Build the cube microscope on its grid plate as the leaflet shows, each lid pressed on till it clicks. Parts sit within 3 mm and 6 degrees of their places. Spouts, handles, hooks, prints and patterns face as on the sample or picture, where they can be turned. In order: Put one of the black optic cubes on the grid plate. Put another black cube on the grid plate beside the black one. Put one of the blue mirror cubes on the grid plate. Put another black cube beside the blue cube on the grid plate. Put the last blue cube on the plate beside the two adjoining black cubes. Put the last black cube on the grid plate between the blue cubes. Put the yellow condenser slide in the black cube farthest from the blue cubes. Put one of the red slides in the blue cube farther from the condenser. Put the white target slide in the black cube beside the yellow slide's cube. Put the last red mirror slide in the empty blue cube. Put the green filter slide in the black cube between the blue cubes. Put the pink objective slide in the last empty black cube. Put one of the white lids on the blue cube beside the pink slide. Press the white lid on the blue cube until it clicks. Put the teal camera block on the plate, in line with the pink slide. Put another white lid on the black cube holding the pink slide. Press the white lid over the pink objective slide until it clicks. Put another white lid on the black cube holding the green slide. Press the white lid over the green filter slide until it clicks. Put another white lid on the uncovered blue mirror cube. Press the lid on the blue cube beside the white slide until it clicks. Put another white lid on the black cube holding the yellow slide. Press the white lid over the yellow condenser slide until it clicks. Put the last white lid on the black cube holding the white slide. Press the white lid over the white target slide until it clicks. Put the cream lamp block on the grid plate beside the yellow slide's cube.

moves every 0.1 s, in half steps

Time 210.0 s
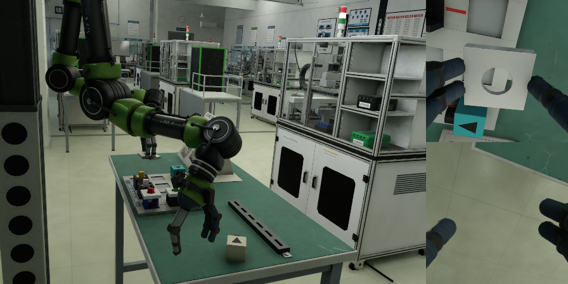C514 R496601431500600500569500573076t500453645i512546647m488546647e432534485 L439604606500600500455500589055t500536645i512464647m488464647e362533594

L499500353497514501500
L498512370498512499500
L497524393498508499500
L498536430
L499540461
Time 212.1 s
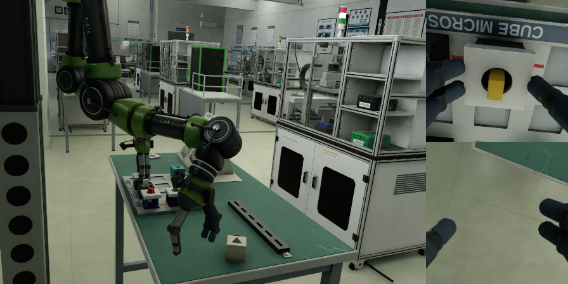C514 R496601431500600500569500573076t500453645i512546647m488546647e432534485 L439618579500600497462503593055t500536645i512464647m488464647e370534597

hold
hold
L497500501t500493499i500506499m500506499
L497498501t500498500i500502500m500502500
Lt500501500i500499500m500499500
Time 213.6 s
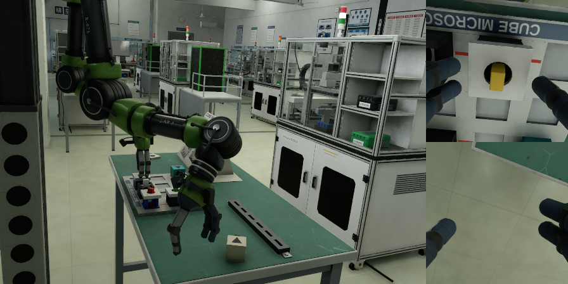C514 R496601431500600500569500573076t500453645i512546647m488546647e432534485 L439614579501600498462502593065t500541645i512459647m488460647e370534598

hold
Lt500493500i500506500m500506500
hold
Lt500493500i500506500m500506500
Lt500494500i500505500m500506500
Lt500494500i500505500m500505500
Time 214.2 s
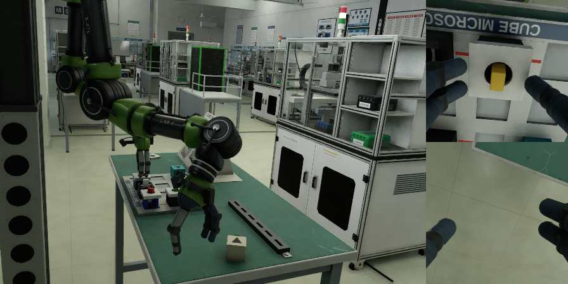C514 R496601431500600500569500573076t500453645i512546647m488546647e432534485 L439614579501600498462502593051t500534645i512466647m488466647e370534598

Lt500494500i500505500m500505500
Lt500494500i500505500m500505500
Lt500494500i500505500m500505500
Li500505500m500505500
Li500505500m500505500
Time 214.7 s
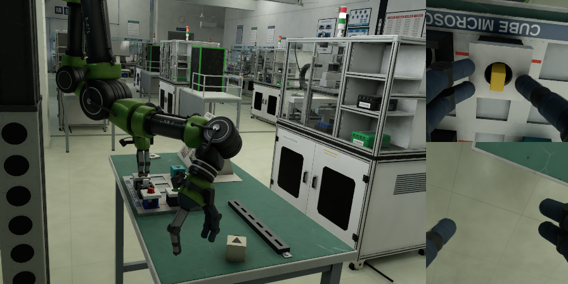C514 R496601431500600500569500573076t500453645i512546647m488546647e432534485 L439614579501600498462502593035t500525645i512473647m488473647e370534598

Li500505500
Li500503500
hold
Lm500501500
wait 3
L497498503
hold
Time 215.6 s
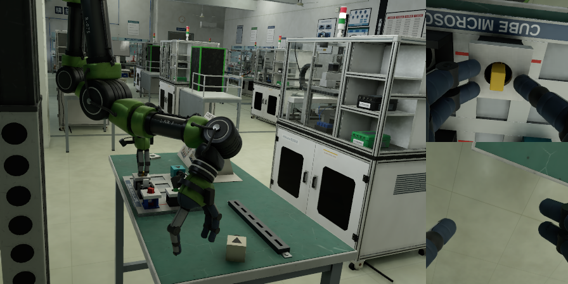C514 R496601431500600500569500573076t500453645i512546647m488546647e432534485 L439614579501600498462502593030t500524645i512477647m488477647e369534598

hold
L497500501
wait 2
L498508499500502500500
L498516499
L498524499
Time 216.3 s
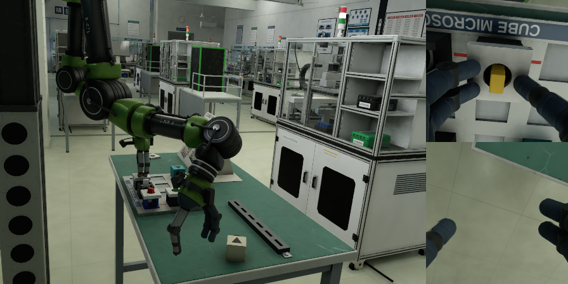C514 R496601431500600500569500573076t500453645i512546647m488546647e432534485 L439615579501600499463501593030t500524645i512477647m488477647e370534598

L498526499
L497532501
L497536501
hold
L497532503
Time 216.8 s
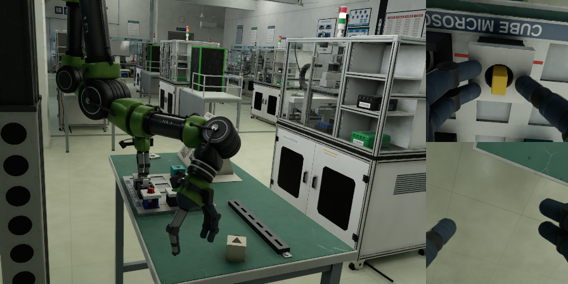C514 R495601431500600500569500573076t500453645i512546647m488546647e432534485 L439615579501600500463501593030t500525644i512478646m488478646e371534597

L497522503
L496508505
L496488505
L497472503
L497470501
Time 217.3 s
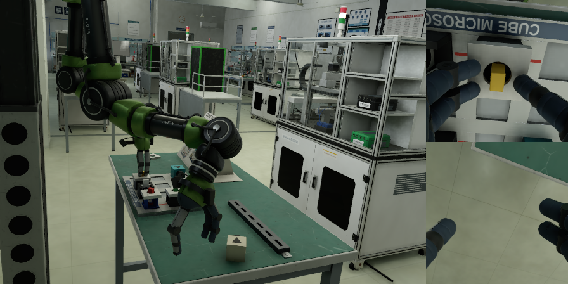C514 R496601431500600500569500573076t500453645i512546647m488546647e432534485 L439613579501600499463501593030t500524645i512477647m488477647e370534598

hold
hold
hold
hold
hold
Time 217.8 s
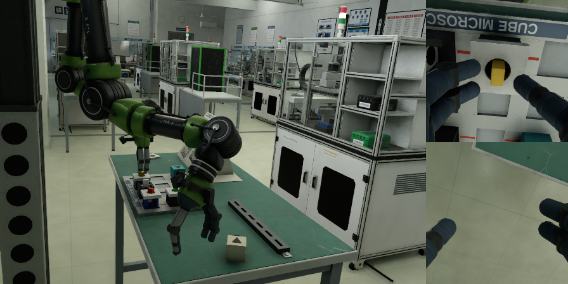C514 R496601431500600500569500573076t500453645i512546647m488546647e432534485 L439611579501600499463502593030t500524645i512477647m488477647e369534598

L499486514t500509500i500492500m500491500
L496476533500498500500t500517500i500483500m500483500
L493474562500496500500t500524500i500476500m500476500
L490484589500492500500t500520500i500479500m500479500
L489492614501490498500
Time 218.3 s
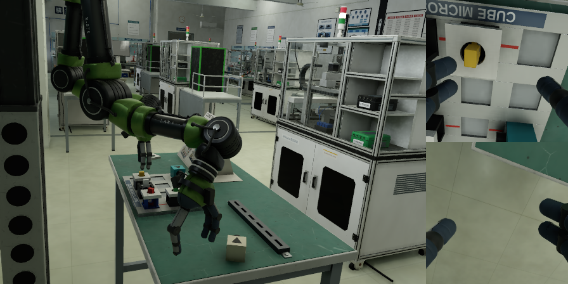C514 R496601431500600500569500573076t500453645i512546647m488546647e432534485 L439608589501600498461502592078t500548646i512453647m488453647e365533598

L488496631501488498500
L488498637501486498500
L488500642502484501500
L488500644502484501500
L488500644503484499500
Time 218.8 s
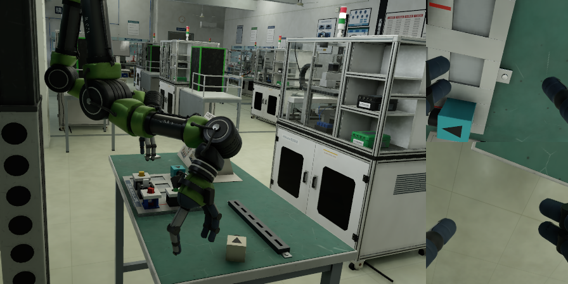C514 R496601431500600500569500573076t500453645i512546647m488546647e432534485 L437608617501600497452503587084t500551645i512450647m488450647e361533591

L488500644503482499500
L488500644503482499500
L488500644502482501500
L488500644502482501500
L488500644502482501500
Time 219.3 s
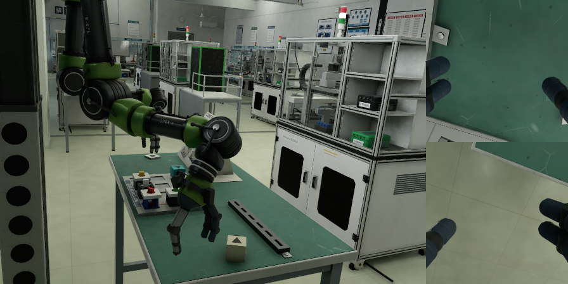C514 R496601431500600500569500573076t500453645i512546647m488546647e432534485 L435608646502600497441503581084t500551645i512450647m488450647e371534587

L490500644504482501500
L490502644504482501500
L490506644502482501500
L488516642502484501500
L489528636503486499500
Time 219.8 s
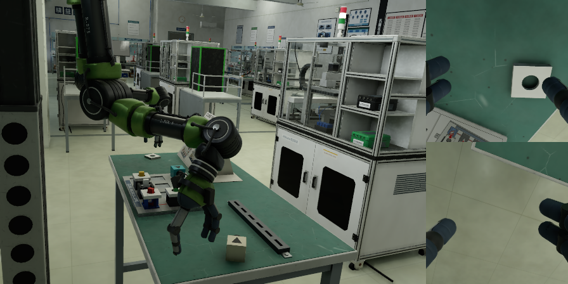C514 R496601431500600500569500573076t500453645i512546647m488546647e432534485 L433610674501600498432502573084t500551645i512450647m488450647e386535598

L491546615503488499500
L491560591503490499500
L494566558
L496560533502496501500
L497542512
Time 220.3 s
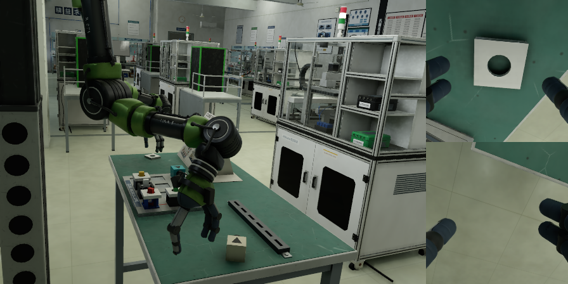C514 R496601432500600500569500573076t500453645i512546647m488546647e432534485 L432621689501600499428502569084t500551645i512450647m488450647e396531613

hold
hold
hold
hold
L499512502t500496500i500504500m500503500
L499524502500498500500t500495500m500504500
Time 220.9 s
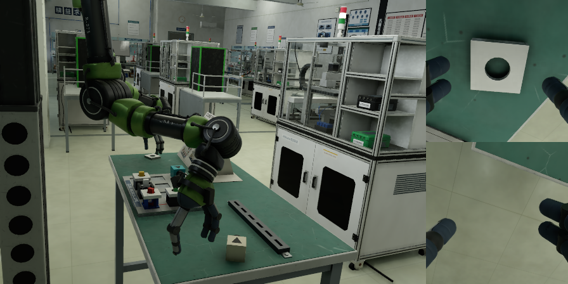C514 R496601431500600500569500573076t500453645i512546647m488546647e432534485 L432624690501600499428501569083t500551645i512450647m488450647e397531615

L499532502t500495500i500504500
L499532502t500495500i500505500m500504500
L498528499t500495500i500505500m500504500
L498522499t500495500i500505500m500504500
Lt500495500i500505500m500504500
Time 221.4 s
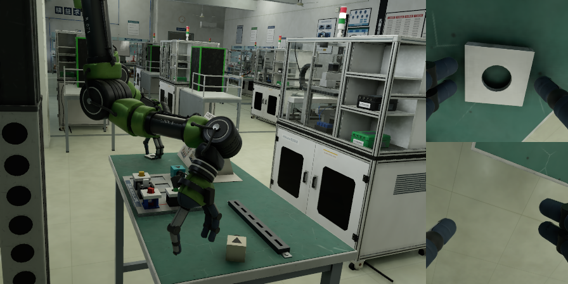C514 R496601431500600500569500573076t500453645i512546647m488546647e432534485 L432630690501600499427501568069t500543645i512457647m488456647e400529619

Lt500495500i500505500m500504500
Lt500495500i500505500m500505500
Lt500495500i500505500m500505500
Lt500495500i500505500m500505500
Lt500501500i500501500m500505500
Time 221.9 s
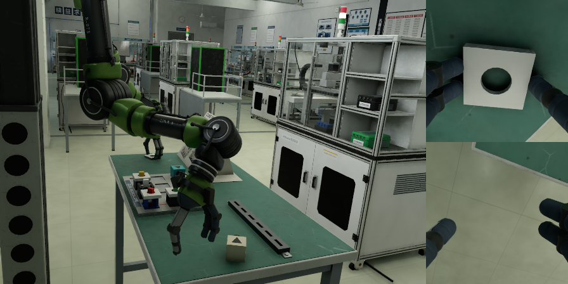C514 R496601431500600500569500573076t500453645i512546647m488546647e432534485 L432631690501600499427501568057t500537646i512463647m488462647e400529619

Lt500501500m500501500
L498496499t500496499i500503499m500502499
L499478497500504500500t500490498i500506499m500504499
L499456493500508500500t500487498i500508499m500507499
L500428478500516500500t500489498
L503408460500526500500i500509499m500508499
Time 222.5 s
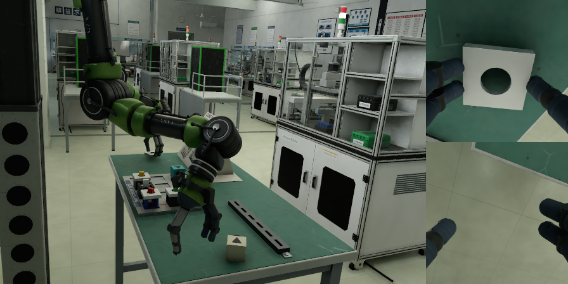C514 R496601432500600500569500573076t500453645i512546647m488546647e432534485 L432625689501600499430501571055t500535645i512463647m488463647e397531615

L506402427500538500500
L511404392500548500500
L513420365500558500500
L516438347498564499500
L515458338498572499500
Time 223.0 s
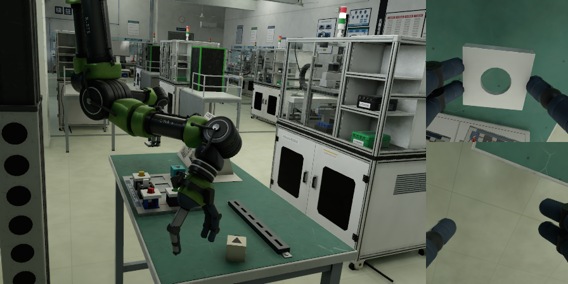C514 R496601431500600500569500573076t500453645i512546647m488546647e432534485 L435608668501600499457501590055t500535645i512463647m488463647e382535594

L515472334498576499500
L516484332498580499500
L516492330498582499500
L516498330498584499500
L516500330498584499500
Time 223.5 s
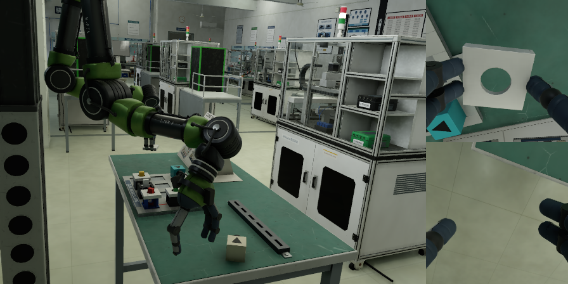C514 R496601431500600500569500573076t500453645i512546647m488546647e432534485 L439604635499600499510501600055t500535645i512463647m488463647e360532583

L516500330498584499500
L516502330498582499500
L516502330496582499500
L516502330496578499500
L517502328496574499500
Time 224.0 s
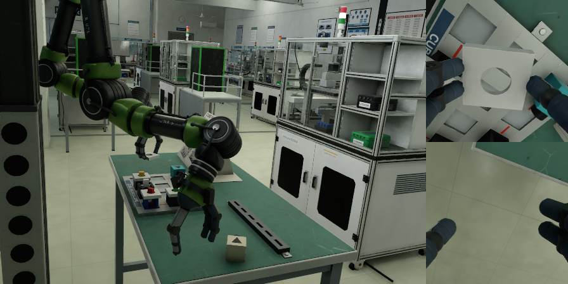C514 R496601431500600500569500573076t500453645i512546647m488546647e432534485 L442604601499600500562501579055t500535645i512463647m488463647e349529596

L517502328498570499500
L517502334497562501500
L514504346497554501500
L512512367497542501500
L506524393497532501500
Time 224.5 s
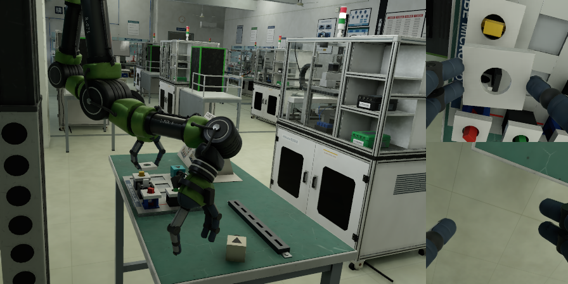C514 R496601431500600500569500573076t500453645i512546647m488546647e432534485 L446605569498600500588501547055t500535645i512463647m488463647e360531606

L505534429498522499500
L501538460
L499530482498506499500
hold
hold
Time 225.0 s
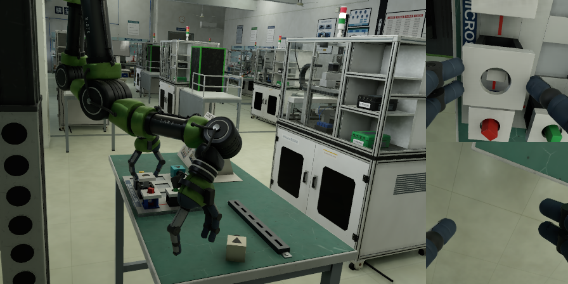C514 R496601431500600500569500573076t500453645i512546647m488546647e432534485 L447611560498600500593501538055t500535645i512463647m488463647e366533605

hold
hold
L500506500499500502500
L502512501501500503500
L502520501
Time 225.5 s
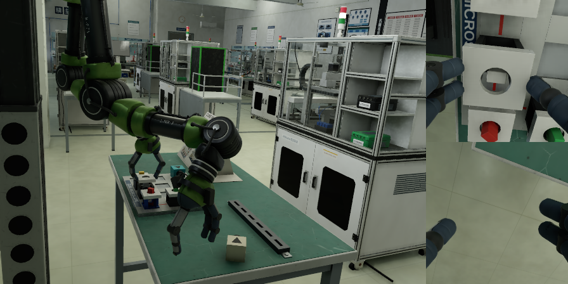C514 R496601431500600500569500573076t500453645i512546647m488546647e432534485 L447612560497600500593502538055t500535645i512463647m488463647e366533604

L500524500
L498522499
L498520499
L497518501
L497516501
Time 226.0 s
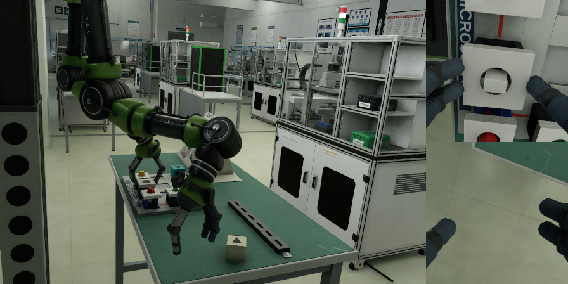C514 R496601431500600500569500573076t500453645i512546647m488546647e432534485 L447617560497600500593503538055t500535645i512463647m488463647e368533603

L497512501
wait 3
L497500501t500493499i500507499m500506499
L497498501t500498500i500502500m500502500
Lt500501500i500499500m500499500
Lt500502500i500498500m500498500
L497496501t500503500i500497500m500497500
L497492501t500503500i500496500m500496500
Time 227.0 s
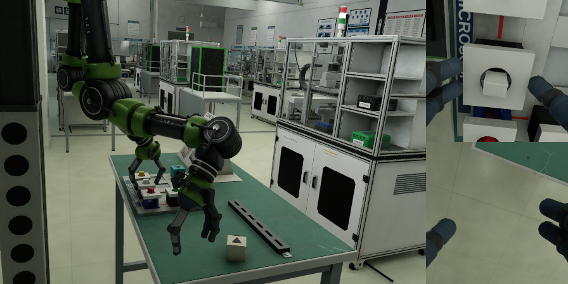C514 R496601431500600500569500573076t500453645i512546647m488546647e432534485 L447617560497600500593503538060t500538645i512461647m488461647e368533603

L496482500498502499500i500497500m500498500
L496476500497502497500t500503500i500499500
L496478500
hold
hold
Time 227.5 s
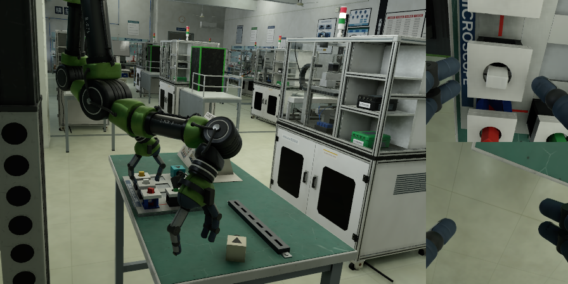C514 R496601431500600500569500573076t500453645i512546647m488546647e432534485 L447614560499600499593502537065t500541645i512459647m488459647e366533604

hold
hold
Lt500493501i500506500m500506500
hold
Lt500493500i500506500m500506500
Lt500493500i500506500m500505500
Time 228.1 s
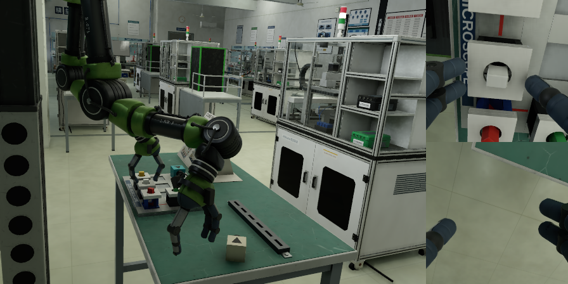C514 R496601431500600500569500573076t500453645i512546647m488546647e432534485 L447614559499600499593502537053t500534646i512464647m488464647e366533604

Lt500493500i500505500m500505500
Lt500493500i500505500m500505500
Lt500493500i500505500m500505500
Li500505500m500505500
Li500505500m500505500
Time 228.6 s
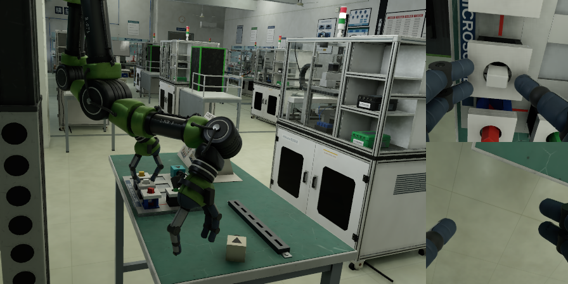C514 R496601431500600500569500573076t500453645i512546647m488546647e432534485 L447614559499600499593502537036t500524646i512472647m488471647e366533604

Li500505500m500505500
Li500505500m500505500
hold
hold
hold
L497508501
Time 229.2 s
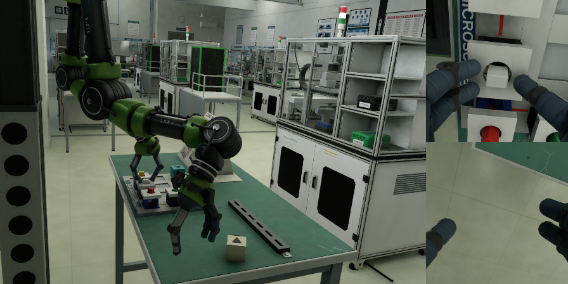C514 R496601431500600500569500573076t500453645i512546647m488546647e432534485 L447614559499600499593502537030t500524646i512477647m488477647e366533604

L497518501
L497524501
L497526501
L497532501
L497536501
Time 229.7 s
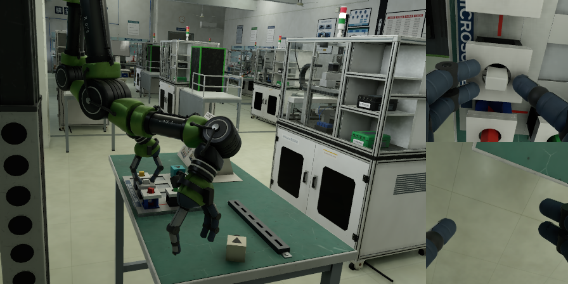C514 R495601431500600500569500573076t500453645i512546647m488546647e432534485 L447615559499600499593501537029t500523645i512477646m488477646e367533604

L497534501
L497532501
L497522501
L497508501
L496490500
